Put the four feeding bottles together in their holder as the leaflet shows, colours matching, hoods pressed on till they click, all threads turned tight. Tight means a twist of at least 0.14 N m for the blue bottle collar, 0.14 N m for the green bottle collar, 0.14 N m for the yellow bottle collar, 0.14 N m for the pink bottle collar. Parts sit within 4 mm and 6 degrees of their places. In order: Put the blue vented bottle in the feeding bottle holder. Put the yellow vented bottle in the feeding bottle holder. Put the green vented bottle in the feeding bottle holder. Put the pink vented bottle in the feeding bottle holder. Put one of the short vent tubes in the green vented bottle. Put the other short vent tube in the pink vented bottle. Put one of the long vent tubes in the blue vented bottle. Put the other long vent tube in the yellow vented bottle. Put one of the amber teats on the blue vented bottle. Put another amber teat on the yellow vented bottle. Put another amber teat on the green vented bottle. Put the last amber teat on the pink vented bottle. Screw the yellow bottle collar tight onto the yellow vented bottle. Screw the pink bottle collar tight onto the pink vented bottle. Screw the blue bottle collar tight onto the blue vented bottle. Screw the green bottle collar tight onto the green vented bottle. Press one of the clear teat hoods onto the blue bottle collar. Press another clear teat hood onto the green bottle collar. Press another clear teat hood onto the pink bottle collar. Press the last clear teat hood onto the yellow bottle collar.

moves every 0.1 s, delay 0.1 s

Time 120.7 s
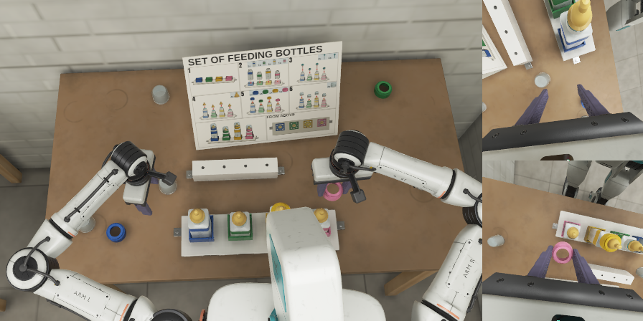C568 R553817357500600501401500489050e621757326 L436835358501600500488500401076e390773295

R490511478499482500500 L457521471499473501500
R494515489499488500500 L460523472500477500500
R498511496 L471523479500483500500
R500504499500499500500 L481520488499490500500
R500500501 L491512495499495500500
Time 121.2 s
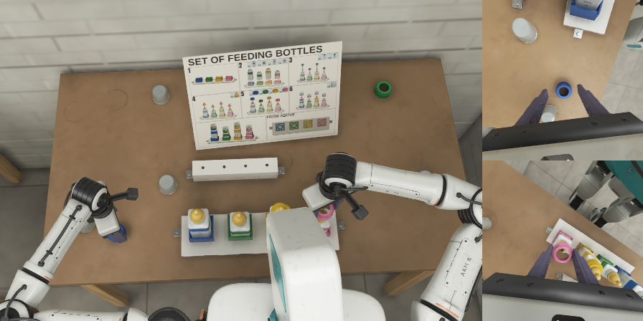C568 R547821345500600499411500455050e620760328 L412848341500600500542500409076e385776270

hold
hold
L500499500
hold
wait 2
R500509500 L500509501
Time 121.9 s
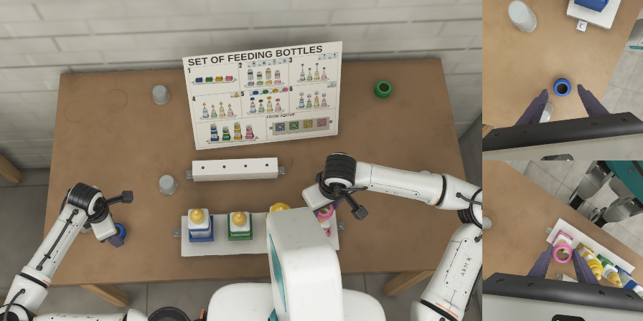C568 R547821345500600500411500455050e620760328 L409851339500600500546499411076e385776269

R501518501 L500518501
R501521501e503507500 L500521501
R500521500 L500518500
R500519500 L500510500
R500517500
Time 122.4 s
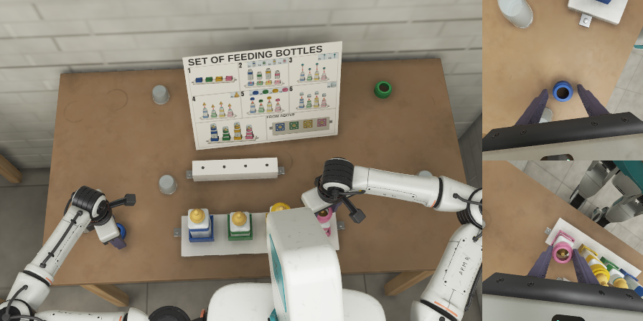C568 R547830346500600499411500455050e620763328 L409859340500600500546499411076e385776271

R500510500
R500503500
L500500500
hold
R500501500500503500500
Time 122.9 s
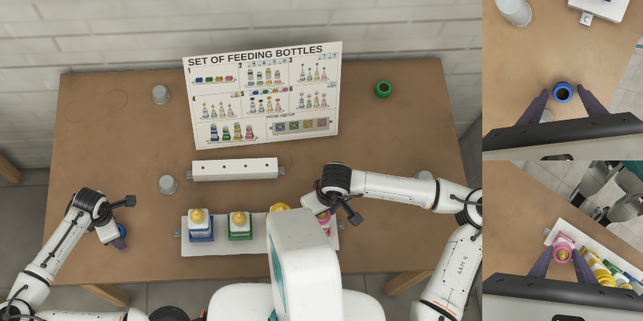C568 R547834346500600500411500455050e620766329 L410860340500600500546500411076e385776271

R500502500500519500500
R500502500500537500500
R500502500500544500500
R500502500500545500500
R500502500500546500500
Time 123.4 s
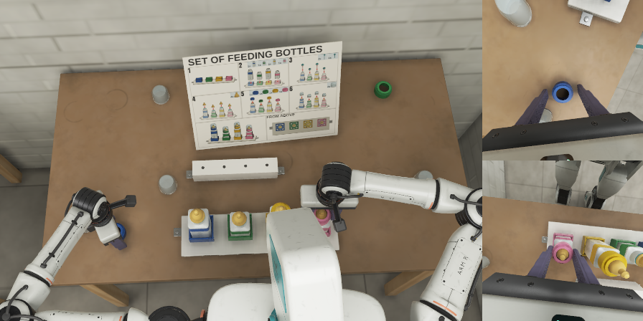C568 R547834346500600500400500499050e620765329 L410860340500600500546500411076e385776271

R500502500500546500500
R500502500500546500500
R500502500500546500500
R500502500500546500500
R501502500500546500500
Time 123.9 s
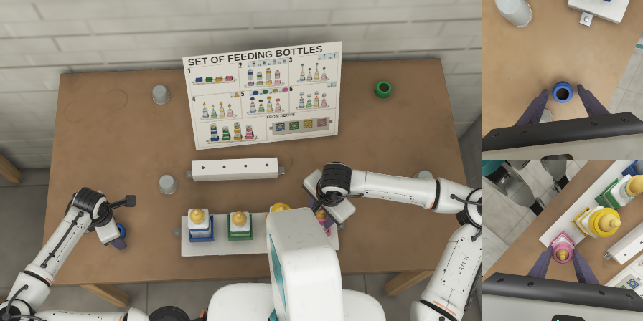C568 R547834346500600500435500576050e620764329 L410860340500600500546500411076e385776271

R501502500500546500500
R500503500500546500500
R500502500500545500500
R500502500500545500500
R500502500500546500500
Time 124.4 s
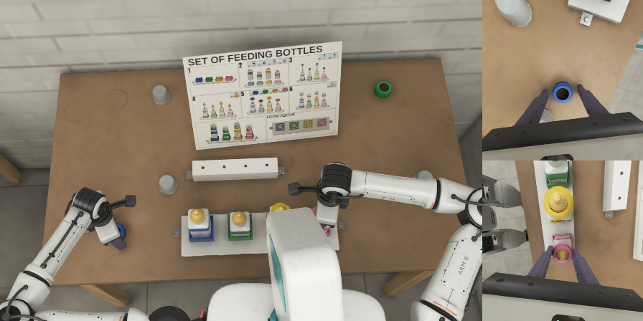C568 R547835346500600500517500599050e620763328 L410860340500600500546500411076e385776271

R500503500500546500500
R501502500500546500500
R501502500500546500500
R500502500500546500500
R500502500500546500500
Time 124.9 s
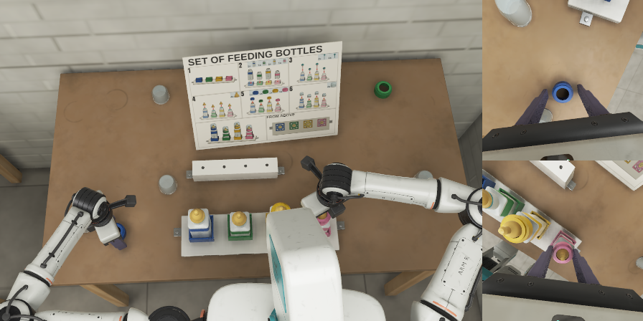C568 R547835346500600500587500550050e620762328 L410860340500600500546500411076e385776271

R500502500499546500500
R500502500499545500500
R500502499500545500500
R500502499500546500500
R500503499499546500500
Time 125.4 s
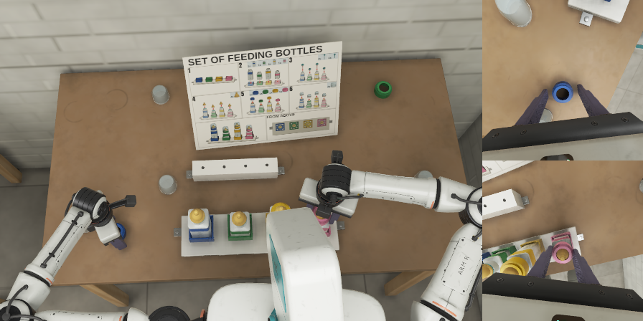C568 R547835346500600501591500458050e620761328 L410860340500600500546499411076e385776271

R500503499499546500500
R500502499500546500500
R500502499500537500500
R500502500499518500500
R500502500499505500500
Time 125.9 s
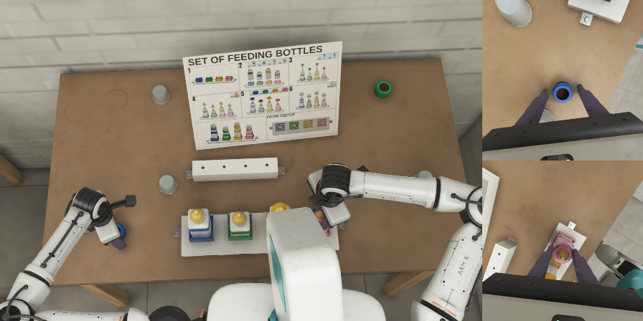C568 R547835346500600500537500407050e620759328 L410860340500600500546499411076e385776271

hold
hold
R500500500
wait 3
R500500500500500500510
hold
hold
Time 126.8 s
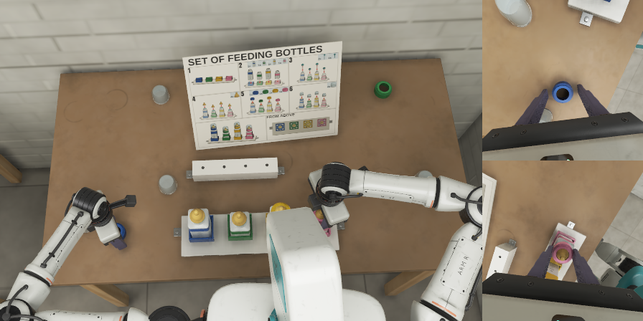C568 R547835346500600500535500406051e619759328 L410860340500600500546499411076e385776271

hold
R500500500500493500500
R500501500500473500500
R500502499500455500500
R500501499500448501500
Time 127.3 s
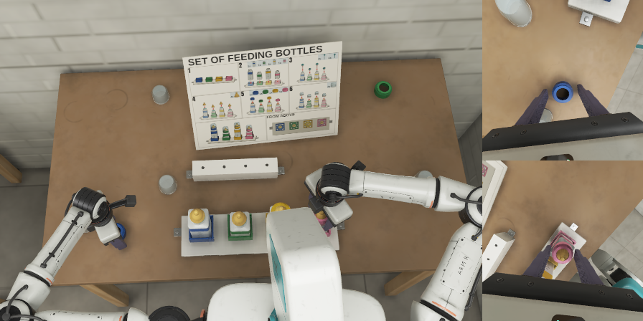C568 R547835346500600500560500420060e620760328 L410860340500600500546499411076e385776271

R500500500500447500500
R501500500500447500500
R500500500500447500500e501502500
R500500500500447500500
R500500500500447500500
